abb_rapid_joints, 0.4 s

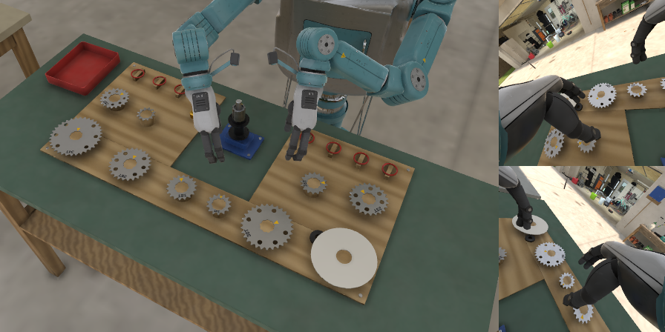R joints 87 24 -37 69 58 -87 14, 678 -174 188, -7 18 -98, 95 32 -1, 70, tips 15 4 125, 24 89 126, 6 89 125. L joints 88 -4 -50 78 24 -108 75, 620 -19 189, 6 -18 -98, -93 -37 1, 70, tips 15 -4 125, 24 -89 126, 6 -89 125. Torso joints 215. Base. Camera 1297 87 960, -59 -18 -79, -31 95 2
T_ROB_R: MoveAbsJ [86.7,23.6,-37.3,69.4,58.0,-86.9,13.5], vmax, fine, tool0;
T_ROB_R: g_MoveTo 69.7;
T_ROB_R: Set_thumb [15.2,4.3,124.7];
T_ROB_R: Set_index [23.7,89.1,125.6];
T_ROB_R: Set_middle [6.1,89.0,125.4];
T_ROB_L: MoveAbsJ [88.0,-3.6,-49.7,77.7,24.1,-108.5,74.7], vmax, fine, tool0;
T_ROB_L: g_MoveTo 69.9;
T_ROB_L: Set_thumb [15.3,-4.3,124.7];
T_ROB_L: Set_index [23.8,-89.2,125.6];
T_ROB_L: Set_middle [6.2,-89.1,125.3];
Set_torso [215.0];
Set_base [0.0,0.0,0.0];

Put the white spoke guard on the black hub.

T_ROB_R: MoveAbsJ [86.5,23.8,-37.2,69.7,58.1,-87.0,13.6], vmax, fine, tool0;
T_ROB_R: g_MoveTo 70.0;
T_ROB_R: Set_thumb [15.3,3.9,124.9];
T_ROB_R: Set_index [23.6,89.4,125.6];
T_ROB_R: Set_middle [6.1,88.8,125.3];
T_ROB_L: MoveAbsJ [88.0,-3.8,-49.8,77.7,24.0,-108.6,74.8], vmax, fine, tool0;
T_ROB_L: g_MoveTo 70.1;
T_ROB_L: Set_thumb [15.4,-3.9,124.9];
T_ROB_L: Set_index [23.8,-89.4,125.6];
T_ROB_L: Set_middle [5.9,-88.6,125.3];
Set_base [58.1,90.1,6.6];
